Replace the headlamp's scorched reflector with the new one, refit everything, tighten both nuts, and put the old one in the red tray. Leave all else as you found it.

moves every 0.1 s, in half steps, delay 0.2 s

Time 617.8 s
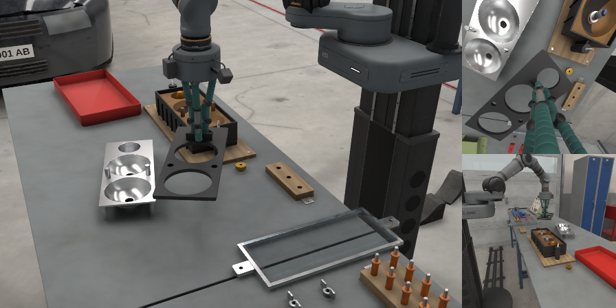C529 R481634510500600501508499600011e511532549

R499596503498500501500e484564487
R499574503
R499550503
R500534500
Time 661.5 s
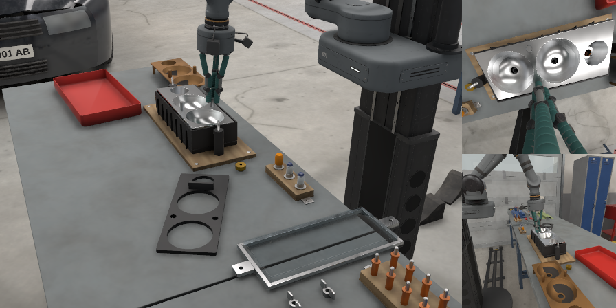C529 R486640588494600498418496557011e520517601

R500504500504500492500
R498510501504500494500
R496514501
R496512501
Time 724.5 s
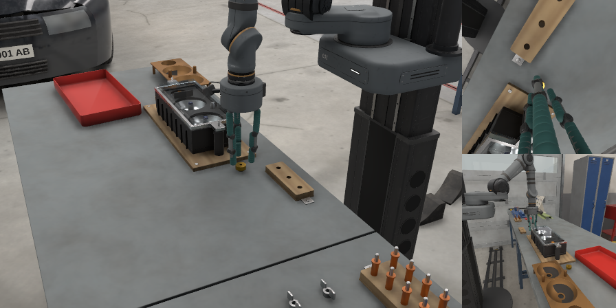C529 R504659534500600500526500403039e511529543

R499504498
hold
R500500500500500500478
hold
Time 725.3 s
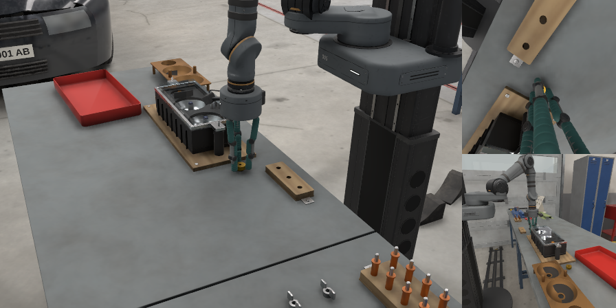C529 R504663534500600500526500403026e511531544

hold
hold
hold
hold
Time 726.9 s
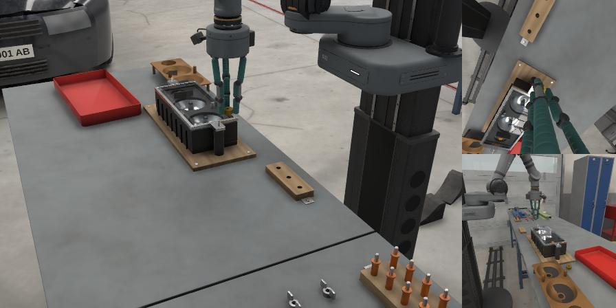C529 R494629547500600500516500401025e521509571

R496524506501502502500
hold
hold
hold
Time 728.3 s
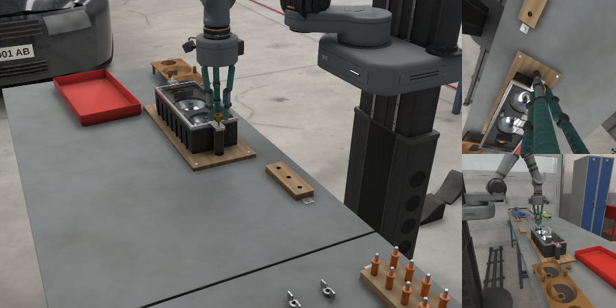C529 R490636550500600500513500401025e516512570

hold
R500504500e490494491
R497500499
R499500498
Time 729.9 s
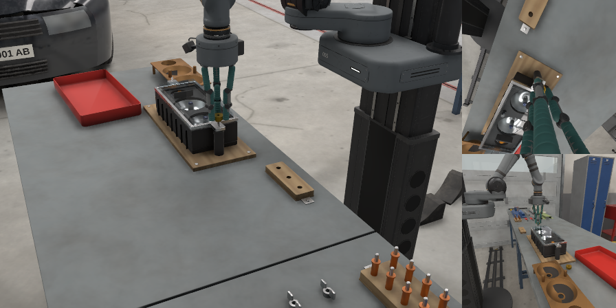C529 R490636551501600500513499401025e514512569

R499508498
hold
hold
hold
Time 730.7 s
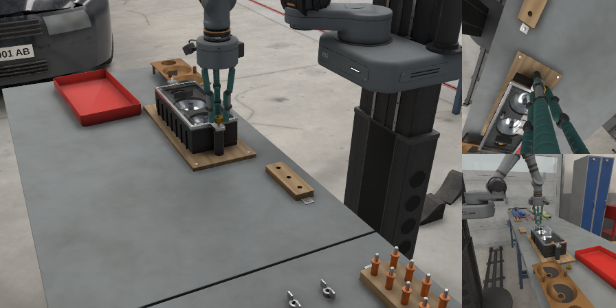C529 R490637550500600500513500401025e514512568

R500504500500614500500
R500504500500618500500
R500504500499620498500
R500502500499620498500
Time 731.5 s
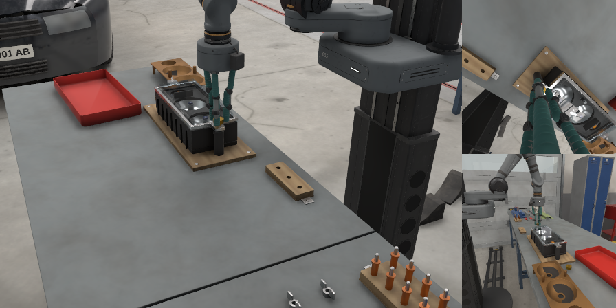C529 R491638550500600500401500488025e513512564

R501504502499620498500
R501504502497620499500
R501504502498618501500
R501504502500618500500
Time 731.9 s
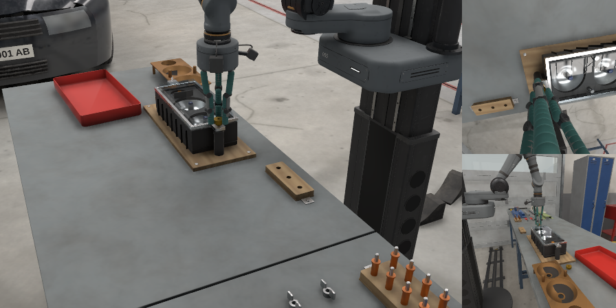C529 R490638550500600500428500569025e512511562

R501504502499620498500
R500504500499620498500
R500504500500618500500
R500504500500618500500
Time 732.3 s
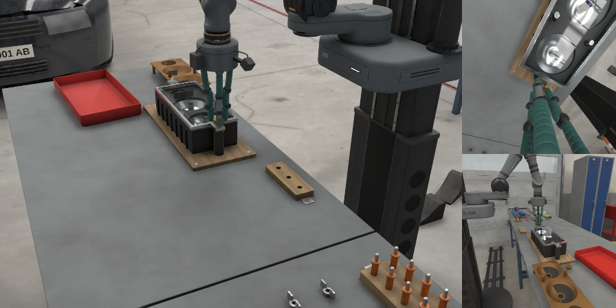C529 R490638550500600500509500600025e512511560

R500504500500618500500
R500504500498618501500
R500504500498618501500
R498504501500618500500
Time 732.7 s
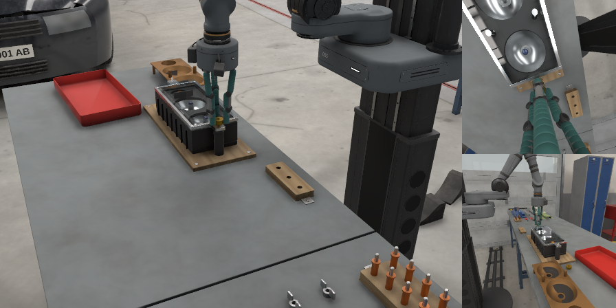C529 R491638550500600500576500565025e513511558

R498504501500620500500
R498504501498620501500
R498502501498618501500e499502498
R498502501500610500500
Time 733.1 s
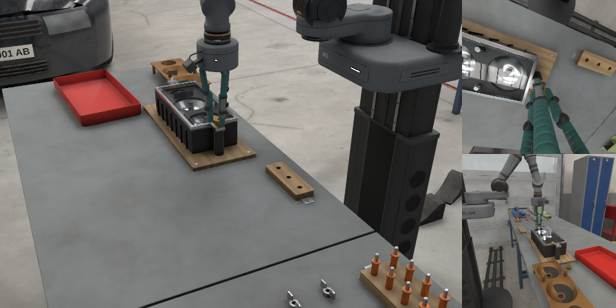C529 R491638550500600500596500472025e515511556

R498502501500570500500
R498502501500526500500
hold
hold
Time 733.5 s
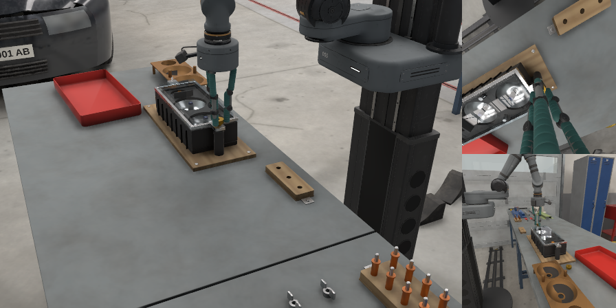C529 R491639550500600500560500420025e515511556

R498502501500500500510
R498502501500500500505
R498502501
hold
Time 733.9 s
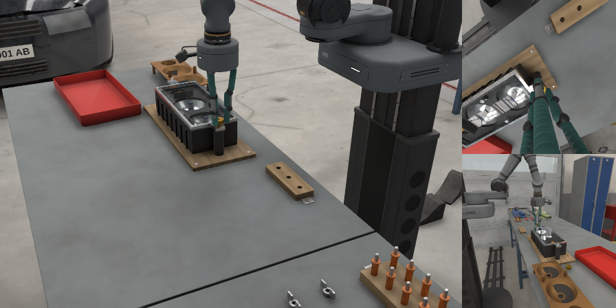C529 R491639550500600500559500419030e515511556

R500496500500490500500
R502486499500476500500
R504486499500450500504
R504492499500416500500
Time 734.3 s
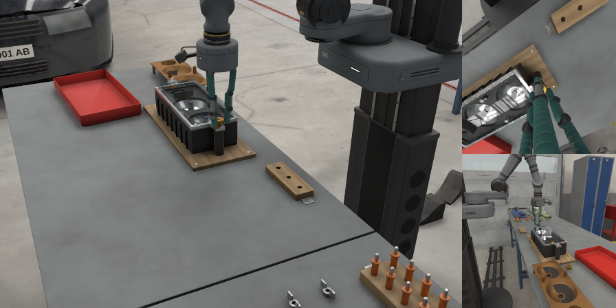C529 R490639550500600500561500421030e515511556

R500498500500394500507
R498500501500390500500
R500502500500390500500
R502500499500388500500
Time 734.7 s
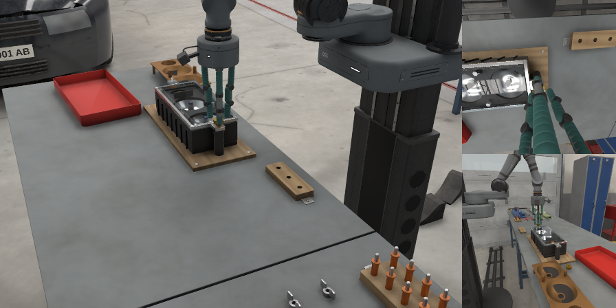C529 R491636550500600500594500466038e516510557

R502500499500388500500
R500500500500388500500
R500500500500388500500
R500500500500390500500
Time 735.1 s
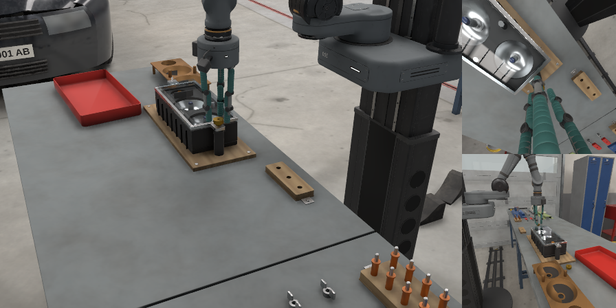C529 R491636550500600500582500557037e515509559

R500500500500390500500
R500500500500388500500
R500500500500388500500
R500500500500388500500
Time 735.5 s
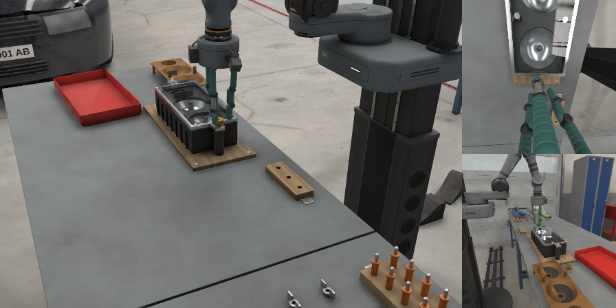C529 R491636550500600500523500597037e514509561

R500500500500388500500
R500500500500388500500
R500500500500388500500
R500500500500388500500
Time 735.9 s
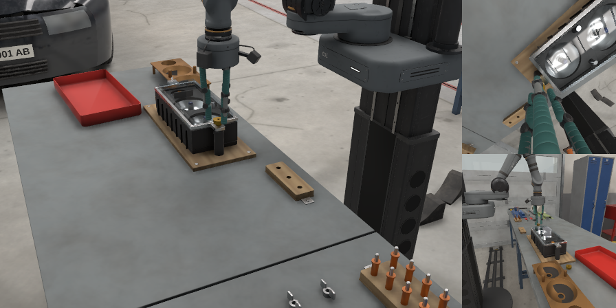C529 R491636550500600500434500575037e514510563

R500500500500390500500
R500500500500388500500
R500500500501388502500
R500500500501388502500
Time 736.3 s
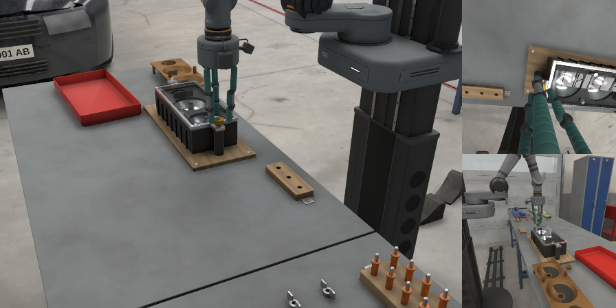C529 R491636550500600500401500512037e514510565

R500502500500388500500
R500506500502390499500
R500510500500406500500
R499510498500434500500
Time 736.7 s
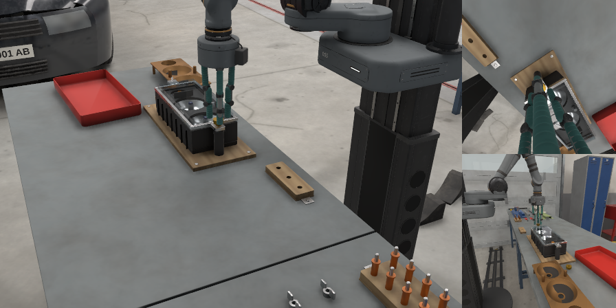C529 R491637550500600500432500426037e514511567

R500506500500464500479
R500502500500486500500
hold
hold
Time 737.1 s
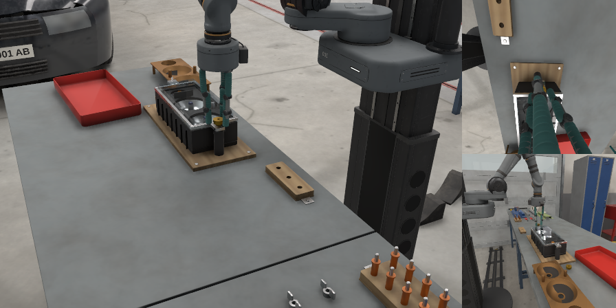C529 R491638550500600500469500405035e513513567

hold
hold
hold
hold
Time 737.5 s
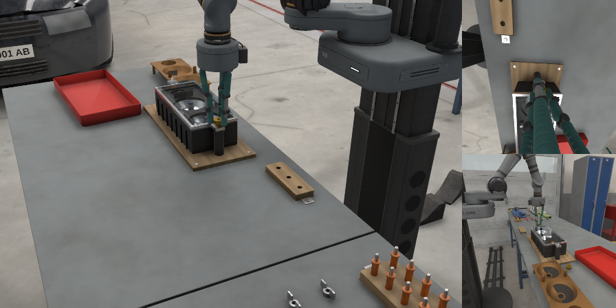C529 R491639550500600500469500405026e513513567

R502500499500526500500
R502500499500574500500
R502500499500608500500
R503500501500618500500
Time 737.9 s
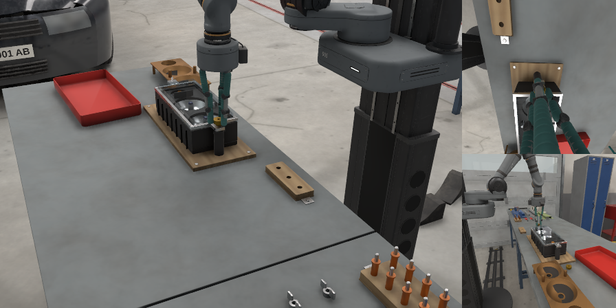C529 R491639550500600500456500410025e513512566

R503500501500620500500
R503500501499620498500
R503500501499620498500
R504500500500620500500
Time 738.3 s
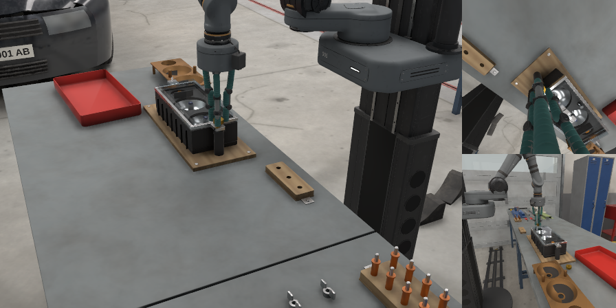C529 R490639550500600500406500466025e513512565

R504500500499620498500
R504500500497620499500
R504500500497620499500
R504500500497620499500
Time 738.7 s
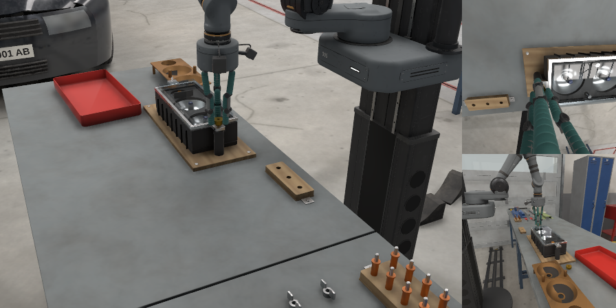C529 R490639550500600500420500560025e512511563

R504500499499620498500
R504500499499620498500
R504500499498620501500
R504500499497620499500
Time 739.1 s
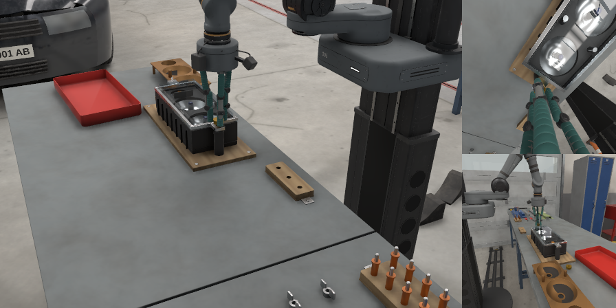C529 R490639550500600500496500600025e512511560

R502500499497620499500
R502500499500620500500
R502500499500620500500
R502500499498620501500
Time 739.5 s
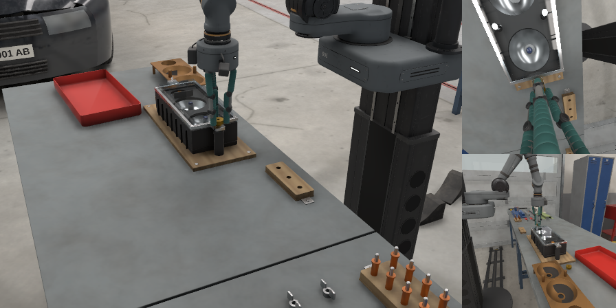C529 R491639550500600500575500566025e513511558

R502500499498620501500
R502500499498620501500
R500500500498618501500
R500500500498618501500
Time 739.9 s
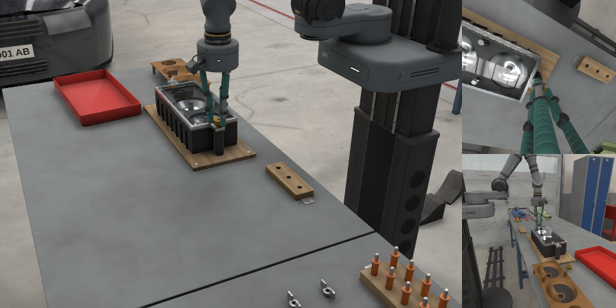C529 R491639550500600500600500493025e514511557

R500500500498592501500
R500500500498546501500
hold
hold
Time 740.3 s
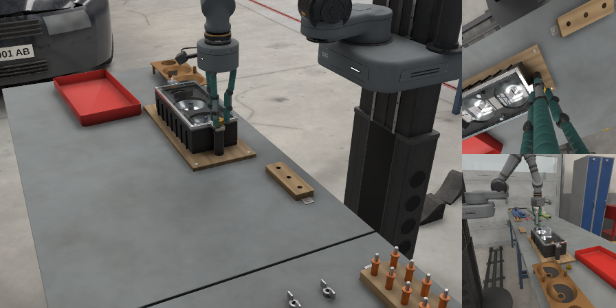C529 R491639550500600500561500421025e515511555

R500500500498500501510
R500500500498500501505
hold
R500500500500498500500
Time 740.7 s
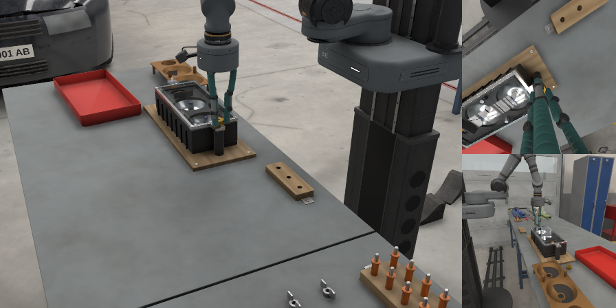C529 R491639550500600500559500419029e515511555

R500498500500496500500
R499492498500484500500
R500486500500466500503e506490511
R500488500500434500500e500490513
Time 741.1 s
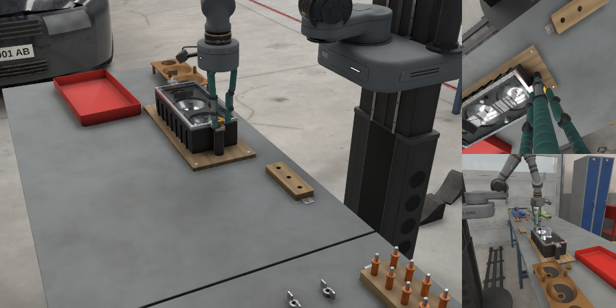C529 R491639550500600500560500420030e515511555

R500496500500404500507e495496510
R500500500500390500500
R502502499500388500500
R502500499500388500500
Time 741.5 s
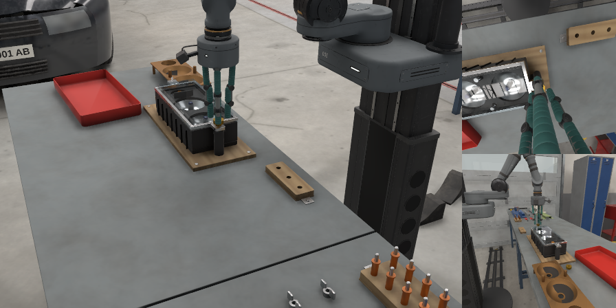C529 R491637550500600500594500466037e516509558

R500500500500388500500
R500500500500388500500
R500500500500388500500
R500500500500388500500
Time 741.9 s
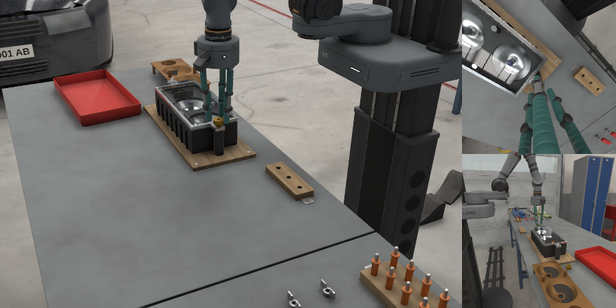C529 R491637550500600500588500548037e515509559

R500500500500390500500
R500500500500390500500
R500500500500388500500
R500500500500388500500
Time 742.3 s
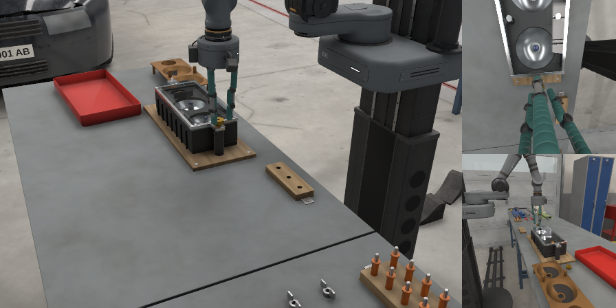C529 R491637550500600500523500597037e514509561

R500500500500388500500
R500500500500388500500
R500500500500388500500
R500500500500390500500
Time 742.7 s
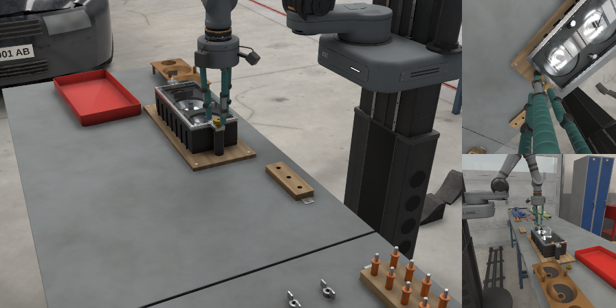C529 R491637550500600500443500582037e514510563

R500500500500390500500
R500500500500388500500
R500500500500388500500
R500500500500388500500
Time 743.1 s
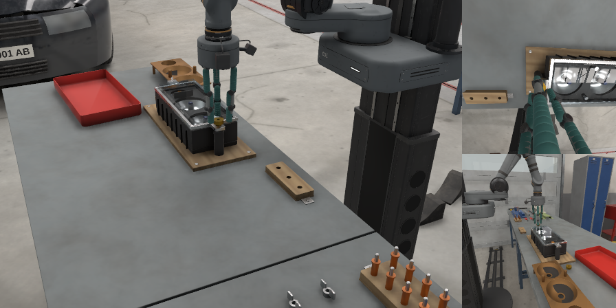C529 R491637550500600500401500512037e514510565

R500500500500388500500
R502504499501388502500
R500508500501392502500
R500510500500420500500
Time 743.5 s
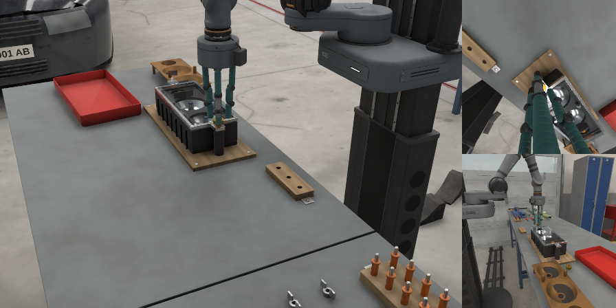C529 R491637550500600500425500434037e514511567

R499510498500450500479
R500506500500476500500
hold
hold
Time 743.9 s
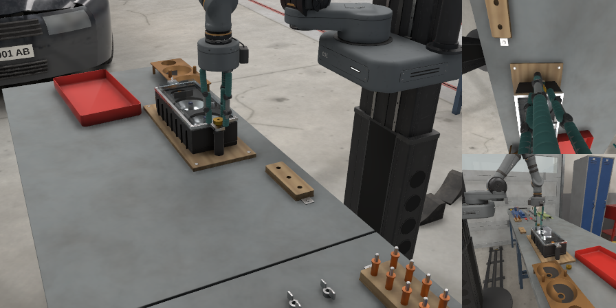C529 R491639550500600500469500405034e513513567

hold
hold
hold
hold
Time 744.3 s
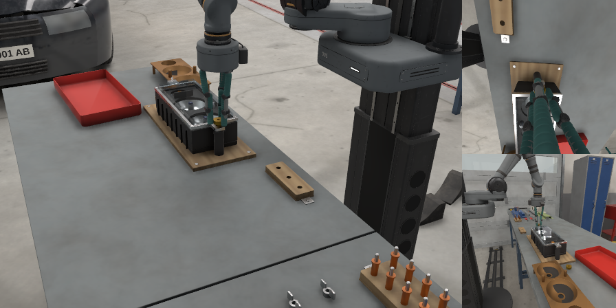C529 R491639550500600500470500405026e513513567

R504498499500508500500
R504500499500550500500
R504500499499594498500
R504500499499616498500
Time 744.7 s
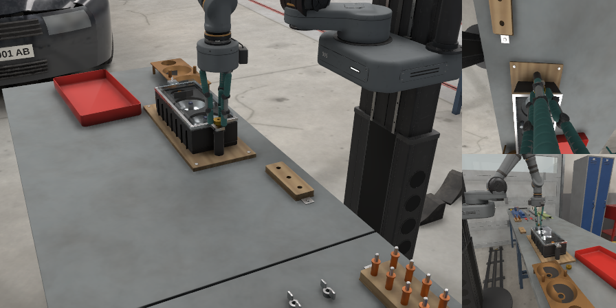C529 R490639550500600500463500407025e513513566

R504500499499620498500
R504500499499620498500
R504500499497620499500
R504500499497622499500
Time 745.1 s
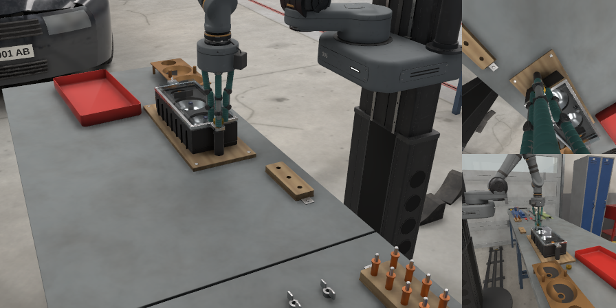C529 R490639550500600501406500465025e512512564

R506500498497622499500
R506500498497620499500
R506500498497620499500
R506500498497620499500
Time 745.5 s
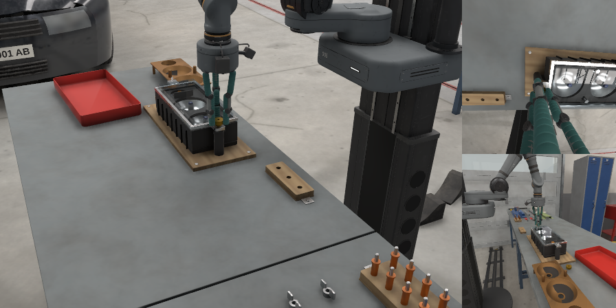C529 R490639550499600501414499551025e512511562

R506500498497620499500
R504500499497620499500
R504500499497622499500
R503500497498622501500
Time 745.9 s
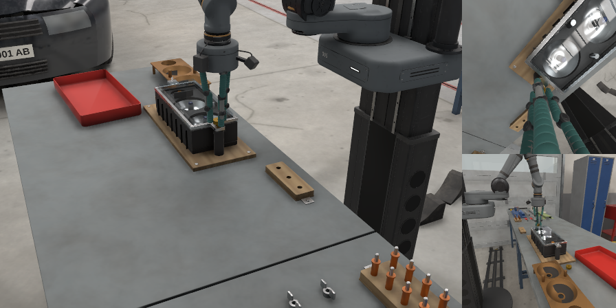C529 R490639550500600501485499599025e512511561

R503500497498620501500
R503500497498620501500
R503500497498620501500
R503500497498622501500
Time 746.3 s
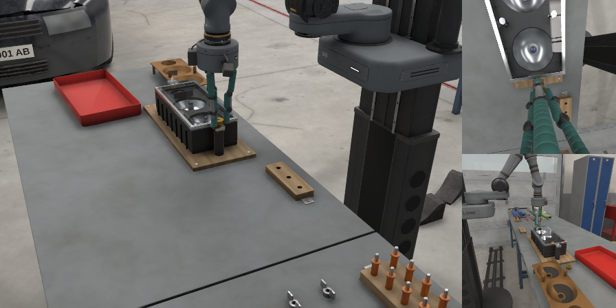C529 R491639550500600501559499581025e512511559

R501500497498622501500
R501500497498620501500
R502500499498620501500
R502500499498622501500
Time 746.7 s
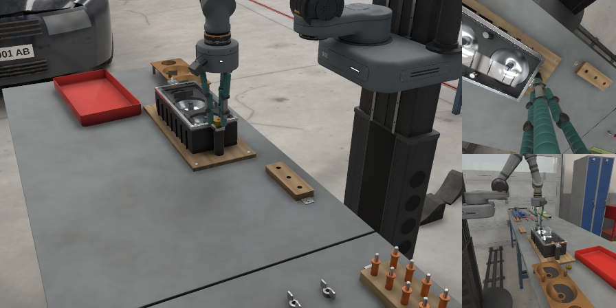C529 R491639550500600501600500494025e513511556

R502500499498612501500e504500499
R502500499498570501500
R502500499498526501500
hold
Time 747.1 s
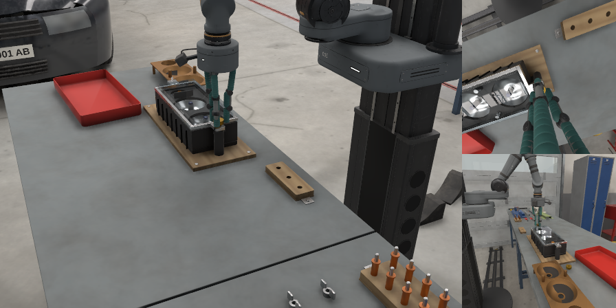C529 R491639550500600500568500427025e514511556

hold
R502500499500500500510
R502500499500500500505
hold
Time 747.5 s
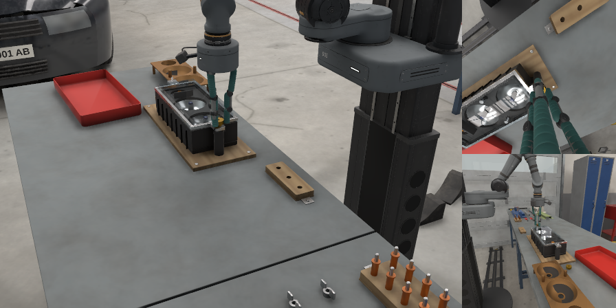C529 R491639550500600500559500420025e514511556

hold
R498498501498496501500
R498490501500484500500
R500484500500466500504
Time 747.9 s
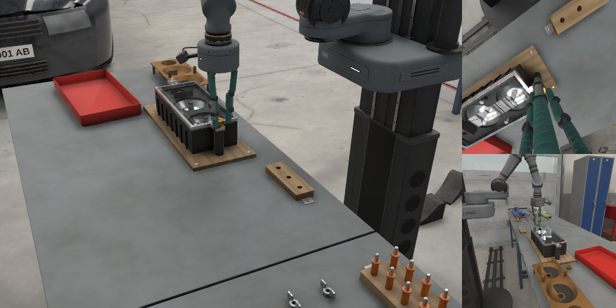C529 R491639550500600500560500420030e515511556

R500488500500432500500
R500496500500404500505
R500500500500392500500
R500500500500388500500
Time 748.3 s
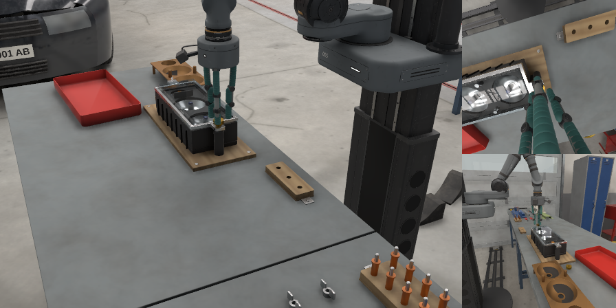C529 R491637550500600500590500456037e516510557

R500500500500388500500
R500500500500388500500
R500500500500388500500
R500500500500388500500
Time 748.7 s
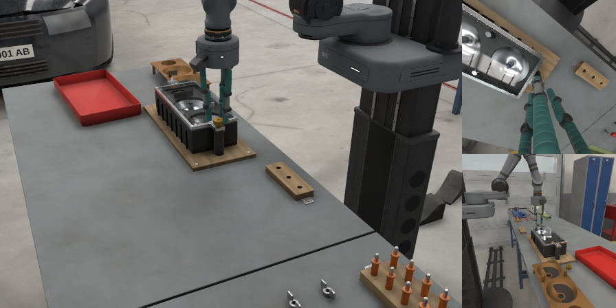C529 R491637550500600500596500528037e515509558

R502500499500388500500
R502500499500388500500
R500500500500388500500
R500500500500390500500
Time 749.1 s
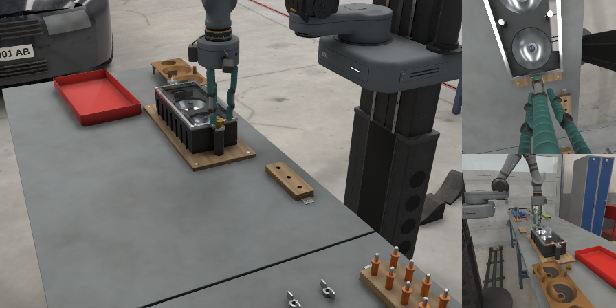C529 R491637550500600500533500594037e514509561

R500500500500390500500
R500500500500388500500
R500500500500388500500
R500500500500388500500
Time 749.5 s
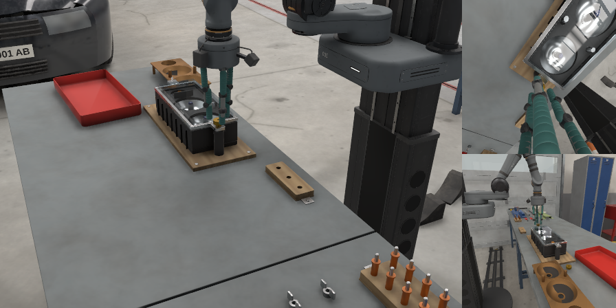C529 R491637550500600500452500588037e514510563

R500500500500388500500
R500500500500388500500
R500500500500388500500
R500500500500388500500
